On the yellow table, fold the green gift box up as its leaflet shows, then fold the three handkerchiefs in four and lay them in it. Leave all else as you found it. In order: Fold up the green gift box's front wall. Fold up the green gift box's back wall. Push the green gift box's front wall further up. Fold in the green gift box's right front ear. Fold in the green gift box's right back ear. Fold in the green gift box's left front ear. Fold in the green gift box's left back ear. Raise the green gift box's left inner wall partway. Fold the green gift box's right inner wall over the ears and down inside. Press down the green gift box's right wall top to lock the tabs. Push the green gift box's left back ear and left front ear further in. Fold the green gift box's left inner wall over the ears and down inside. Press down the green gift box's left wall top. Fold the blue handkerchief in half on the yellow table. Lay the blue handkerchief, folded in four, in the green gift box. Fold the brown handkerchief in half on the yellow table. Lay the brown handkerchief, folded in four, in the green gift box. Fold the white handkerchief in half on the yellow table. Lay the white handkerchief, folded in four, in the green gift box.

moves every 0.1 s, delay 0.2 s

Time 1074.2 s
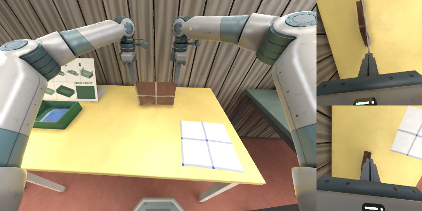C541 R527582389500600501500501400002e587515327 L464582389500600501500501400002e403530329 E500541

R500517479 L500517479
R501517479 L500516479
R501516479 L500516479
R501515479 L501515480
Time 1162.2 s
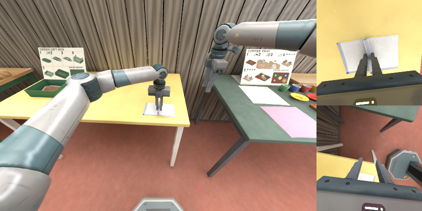C541 R570585381500600500500500400049e619515311 L502627382500600500599500489014e428556339 E500541

L499503498500500500495
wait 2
L498502499
L498503499500500500494
L498503499500500500494
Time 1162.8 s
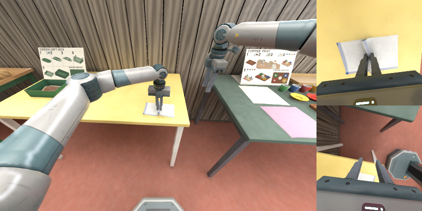C541 R570585381500600500500500400049e619515311 L502627382500600500599500489011e428557339 E500541

L498503499
L498502499
hold
L498503499
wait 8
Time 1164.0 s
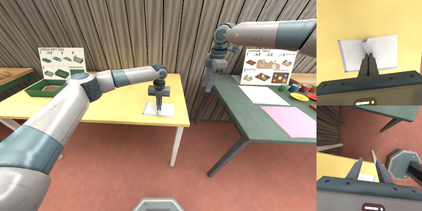C541 R570585381500600500500500400049e619515311 L502627382500600500599500489003e428557339 E500541

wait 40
L499498499
L498496499
L499493499
L499489499
L499486498
L499485498
L499484499
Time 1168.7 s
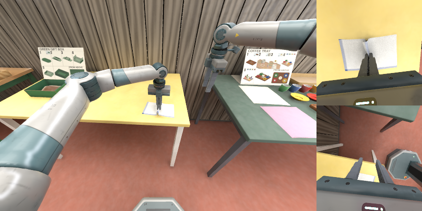C541 R570585381500600500500500400049e620514311 L502625381500600500599500489003e428555339 E500541

L499484499
L499483499
L499483499
L499482499
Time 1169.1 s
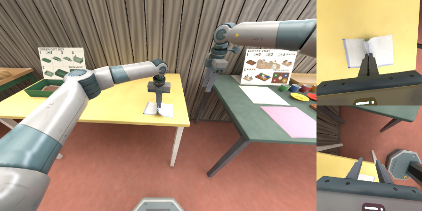C541 R570585381500600500500500400049e620514311 L502620381500600500599500489003e428553338 E500541

L499481499
L499481499
L500481499
L500481499
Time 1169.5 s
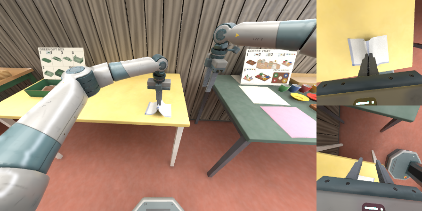C541 R570585381500600500500500400049e620514311 L502614381500600500599500489003e428550338 E500541

L499480499
L499480499
L499480499e503487499
L499480498
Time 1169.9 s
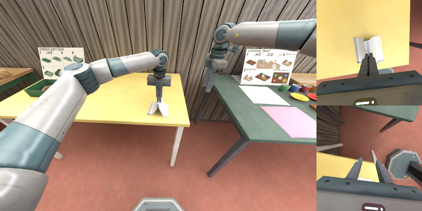C541 R570585381500600500500500400049e619514311 L502608381500600500599500489003e428546338 E500541

L499480498
L499481498
L499482499
L499482499
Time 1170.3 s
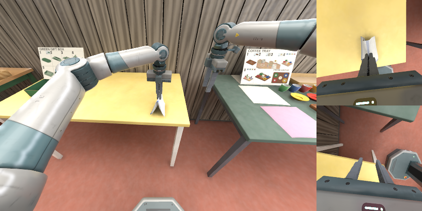C541 R570585381500600500500500400049e619514311 L502602381500600500599500489003e429542338 E500541

L499483499
L499484499
L499485499
L499485499
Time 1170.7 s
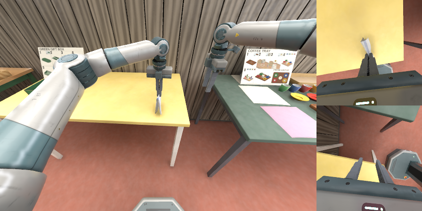C541 R570585381500600500500500400049e619514311 L502597381500600500599500489003e429539337 E500541

L499486499
L499487499
L499489499
L499492499
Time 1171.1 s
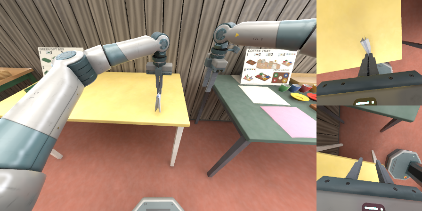C541 R570585381500600500500500400049e619514311 L502592381500600500599500489003e430537337 E500541

hold
hold
hold
hold
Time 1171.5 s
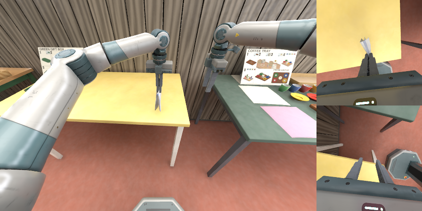C541 R570585381500600500500500400049e619514311 L502591381500600500599500489003e430536337 E500541

hold
hold
hold
hold
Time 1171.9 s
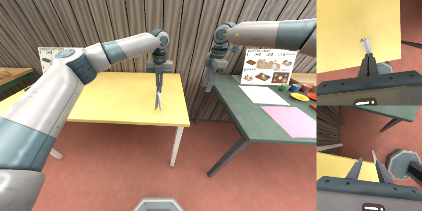C541 R570585381500600500500500400049e619514311 L502590381500600500599500489003e430536337 E500541

hold
hold
L496495498
L493492497
L490488496500499500500
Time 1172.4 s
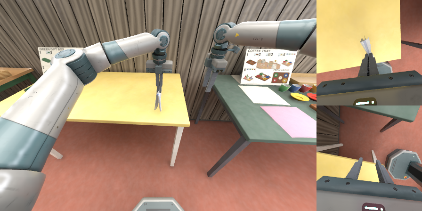C541 R570585381500600500500500400049e619514311 L502590381500600500599500489003e430536337 E500541

L488486496
L486485495
L485484495
L484484495
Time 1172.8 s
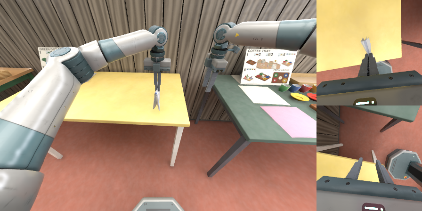C541 R570585381500600500500500400049e619514311 L499586380500600500599500490003e427534336 E500541

L483484495499499500500
L482486494e487492496
L481487493
L479488493
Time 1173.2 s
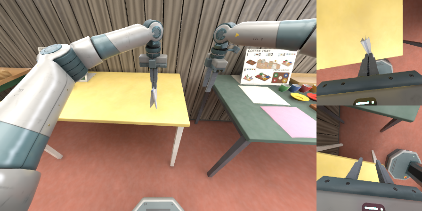C541 R570585381500600500500500400049e620514311 L494582379500600500600500490003e423532335 E500541

L478490493
L477491493500499500500
L476492493
L476491493e480492493
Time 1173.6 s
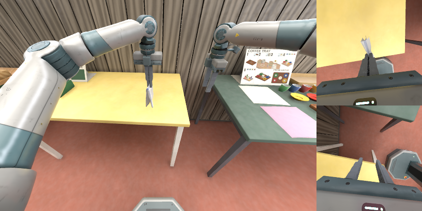C541 R570585381500600500500500400049e620514311 L487579377500600500600500491003e416530334 E500541

L475492493e480486491
L475492493e479486490
L474493493
L474493493500499500500
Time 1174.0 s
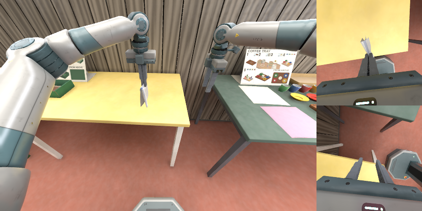C541 R570585381500600500500500400049e620515311 L479577375500600500600500491003e409526331 E500541

L474493493
L474494493
L474494492
L474495493
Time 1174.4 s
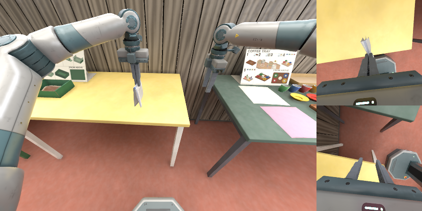C541 R570586381500600500500500400049e620515311 L471575374500600500600500492003e402525328 E500541

L474495493499499500500
L475496493
L475496493
L476497493
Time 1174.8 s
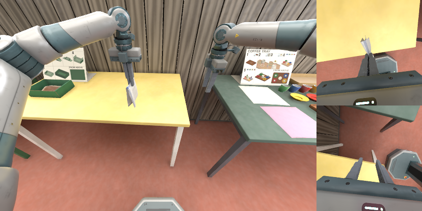C541 R570586381500600500500500400049e620515311 L463573372500600499600500493003e395526325 E500541

L477497494
L478498494e485500491
L479498495
L481498495
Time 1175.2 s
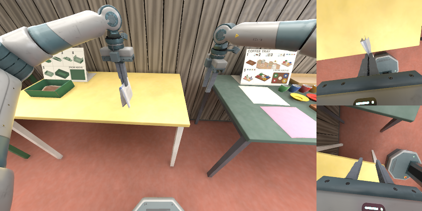C541 R570585381500600500499500400049e620515311 L455573370500600499600500493003e389526322 E500541

L483498495e489496492
L489499496e492494493
L494499497500499500500e497496497
hold
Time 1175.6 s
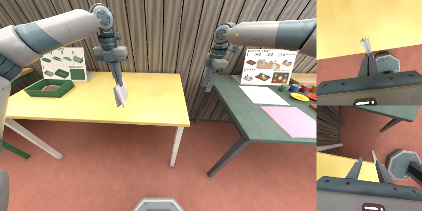C541 R570585381500600500500500400049e620514311 L450572369500600499600500493003e385525319 E500541

hold
hold
hold
hold
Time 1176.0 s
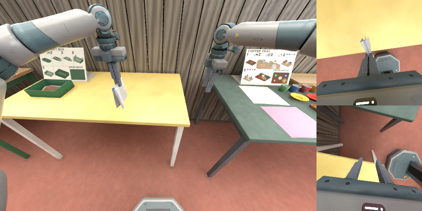C541 R570585381500600500500500400049e620515311 L450572369500600499600500494003e384524318 E500541

hold
hold
B501502500
B503507500
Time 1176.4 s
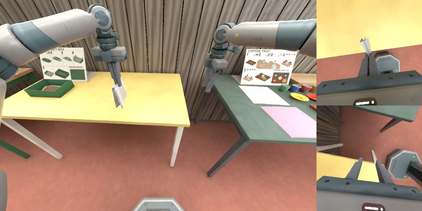C541 R570585381500600500500500400049e620515311 L450572369500600499600500494003e384524318 E500541

B506513500
B508519500
L497501500 B511525500
B514531500
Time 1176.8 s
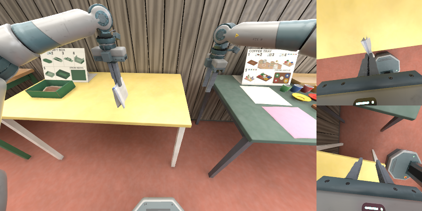C541 R570585381500600500500500400049e619515311 L449572369500600499600500494003e384524319 E500541

B516537500
B518542500
B520546500
B522550501
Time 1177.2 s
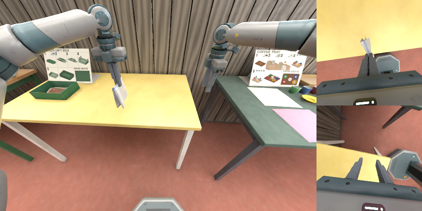C541 R570585381500600500500500400049e619515311 L449573369500600499600500494003e384524318 E500541

B524555501
B526558500
B527561500
B528563501
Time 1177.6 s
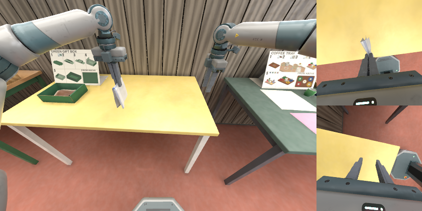C541 R570585381500600500500500400049e619515311 L449572369500600499600500494003e384524318 E500541

B528565501
B529566500
B529567500
B529567500
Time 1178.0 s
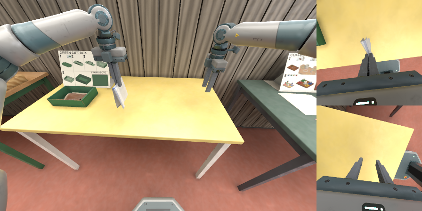C541 R570585381500600500500500400049e620515311 L449573369500600499600500494003e384524318 E500541

B529567501
B529565501
B528563500
B527561500
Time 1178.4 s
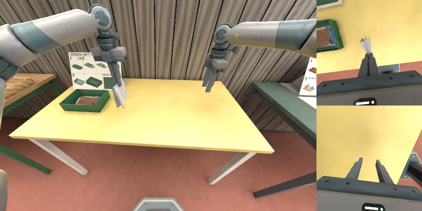C541 R570585381500600500500500400049e620515311 L450573369500600499600500494003e384524318 E500541

B526559500
B524555500
B522551500
B520547501
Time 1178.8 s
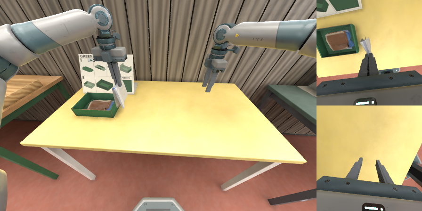C541 R570585381500600500499500400049e620514311 L450573369500600499600500494003e384524318 E500541

B519542501
B516537500
B514532500
B511526500
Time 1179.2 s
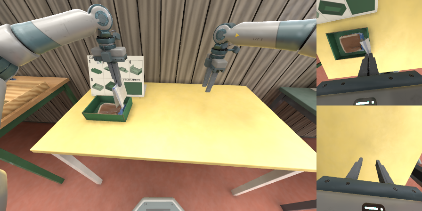C541 R570585381500600500500500400049e620514311 L450573369500600499600500494003e385524318 E500541

B509520500
B506514500
B503507500
hold
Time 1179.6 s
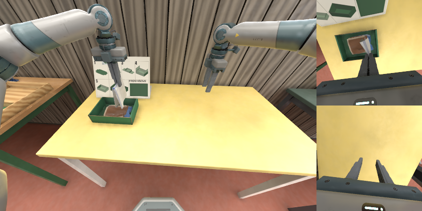C541 R570585381500600500499500400049e620514311 L450573369500600499600499494003e385524318 E500541

hold
hold
hold
hold
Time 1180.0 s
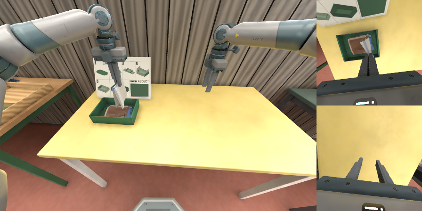C541 R570585381500600500499500400049e620515311 L449572369500600499600500494003e384524318 E500541

hold
hold
hold
hold
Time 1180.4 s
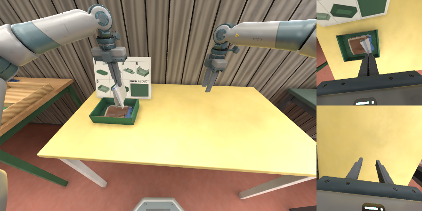C541 R570585381500600500500500400049e620515311 L450573369500600499600500494003e384524318 E500541

hold
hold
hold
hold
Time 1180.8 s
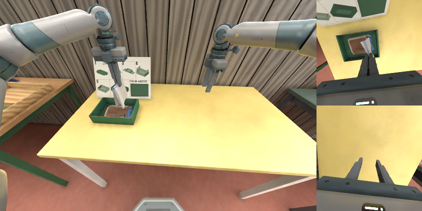C541 R570585381500600500500500400049e620515311 L450573369500600499600500494003e384524318 E500541

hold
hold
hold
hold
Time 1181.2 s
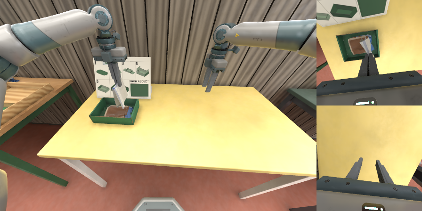C541 R570585381500600500500500400049e620515311 L450573369500600499600500494003e384524318 E500541

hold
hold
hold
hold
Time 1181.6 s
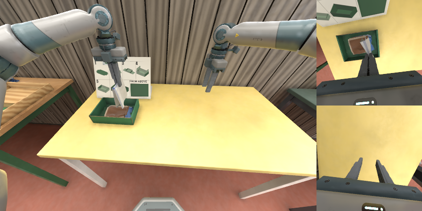C541 R570585381500600500500500400049e620515311 L450573369500600499600500494003e384524318 E500541

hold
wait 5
L500502500
L501505500
L502507501500500499500
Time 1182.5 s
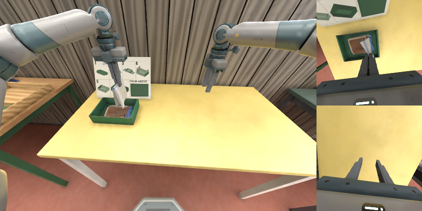C541 R570585381500600500500500400049e620515311 L450573369500600499600500494003e384524318 E500541

L502508501
L502510501
L502511501501501499500
L502512501
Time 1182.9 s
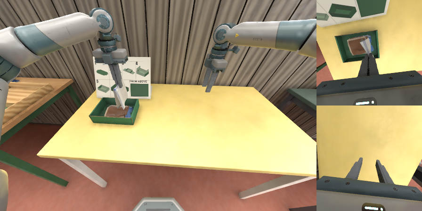C541 R570585381500600500500500400049e620515311 L450575370501600499600499494003e384526319 E500541

L502512502501501498500
L502512501
L502513501500500498500
L502514500500500498500
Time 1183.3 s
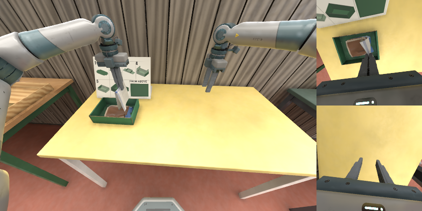C541 R570585381500600500500500400049e620515311 L451580370502600500600498493003e383529319 E500541

L502515499500500497500
L501515499500500496500
L501516499500500496500
L501516499500500495500
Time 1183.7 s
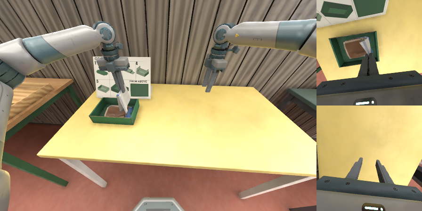C541 R570585381500600500500500400049e620515311 L452585371505600499600495493003e382532319 E500541

L501515499500500495500
L500514499500500494500
L497514499500500494500
L494513499500500494500
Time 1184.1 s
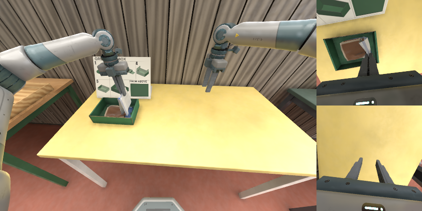C541 R570585381500600500500500400049e620515311 L452590371511599499599489493003e379537318 E500541

L492513499500500494500
L491511499500500494500
L491511500499500493500e488509492
L491510500499500494500e488511492
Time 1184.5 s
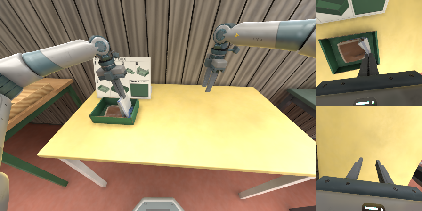C541 R570585381500600500500500400049e620515311 L450594371517598499598483493003e375541316 E500541

L491509500500500494500e489509492
L491508499500500494500e489510492
L491507499500500494500e489512492
L490506500500500494500e491512494
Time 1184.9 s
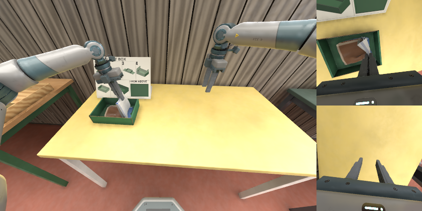C541 R570585381500600500499500400049e620515311 L447598371524597498597476493003e370544313 E500541

L491506500500500495500e492511494
L491505500500500495500
L492505499500500496500
L492503499499500496500
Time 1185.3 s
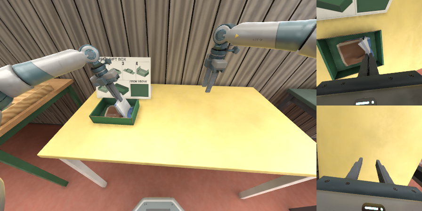C541 R570585381500600500499500400049e620515311 L444600371530595498595470493003e367547310 E500541

L493503499500500497500
L495502500500500497500
hold
hold
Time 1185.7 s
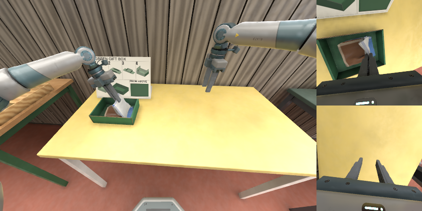C541 R570585381500600500500500400049e620514311 L442601371534594498594466493003e365549308 E500541

hold
hold
L498500499
L496502499500500498500
L494503499499500497500
